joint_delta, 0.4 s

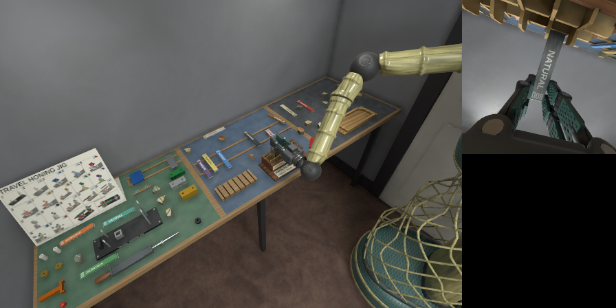R joints 82 -9 50 78 12 108 -50, 819 178 168, 93 -36 5, 36 93 -1, 24. Torso joints 827. Base. Camera 415 940 954, 49 -52 -71, -80 -59 -11

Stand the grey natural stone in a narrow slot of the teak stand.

R493500499492501492504490 B500500500
